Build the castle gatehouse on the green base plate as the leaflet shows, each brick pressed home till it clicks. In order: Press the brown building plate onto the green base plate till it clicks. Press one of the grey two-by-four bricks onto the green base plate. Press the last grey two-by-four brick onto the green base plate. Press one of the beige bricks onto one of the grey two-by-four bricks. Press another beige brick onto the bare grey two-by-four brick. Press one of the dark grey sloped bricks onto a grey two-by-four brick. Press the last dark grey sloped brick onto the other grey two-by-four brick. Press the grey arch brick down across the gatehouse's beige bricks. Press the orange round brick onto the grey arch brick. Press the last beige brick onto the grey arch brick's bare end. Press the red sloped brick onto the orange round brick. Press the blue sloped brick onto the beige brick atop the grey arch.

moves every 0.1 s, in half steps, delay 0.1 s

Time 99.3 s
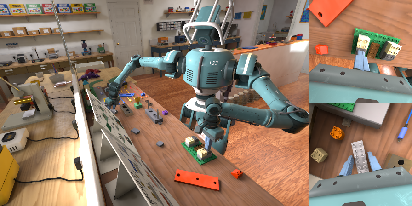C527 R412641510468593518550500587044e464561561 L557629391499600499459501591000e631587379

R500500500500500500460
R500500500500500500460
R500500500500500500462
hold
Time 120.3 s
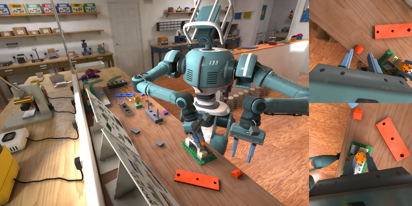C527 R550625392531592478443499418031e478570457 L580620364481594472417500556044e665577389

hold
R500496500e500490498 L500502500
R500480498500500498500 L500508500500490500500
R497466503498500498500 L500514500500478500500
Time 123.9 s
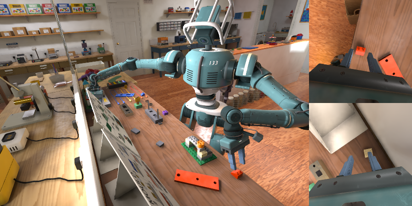C527 R395627488506592462401501488044e456563546 L579630364516595471413500451044e646586382

R482516496
hold
hold
hold
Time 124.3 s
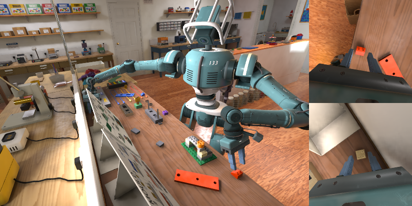C527 R389631487505592461401500488044e454565540 L579630364516595472413500451044e646586382

R501514496
R502528492e496500489
R502536490502500500500 L500500500
R502536492
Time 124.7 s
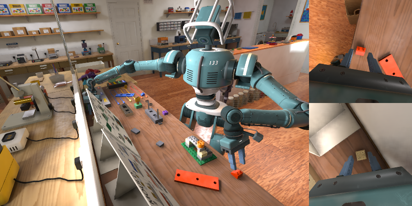C527 R390634486505592462401500488044e453565539 L579630364516595471413500451044e646586382

R501528496
R501516496
R500508498
hold
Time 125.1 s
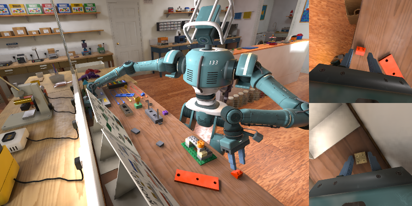C527 R390640485504593462401500488044e453567537 L579630364516595472413500451044e646586382

hold
hold
R500498500500500500460
R500498500500500500460
R500500500500500500460
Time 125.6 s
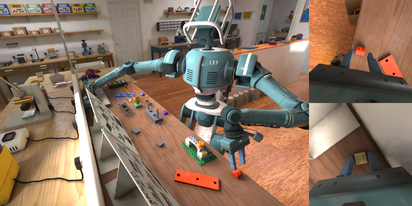C527 R390640485504593462401500488038e453567536 L579630364516595472413500451044e646586382

R500500500500500500466
hold
hold
R502492500
R508476502
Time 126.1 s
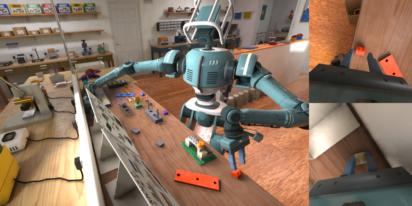C527 R390640485504593462401500488030e453567537 L579630364516595472413500451044e646586382

R527458506
R559446513500498500500
R587442516
R602442513500496498500
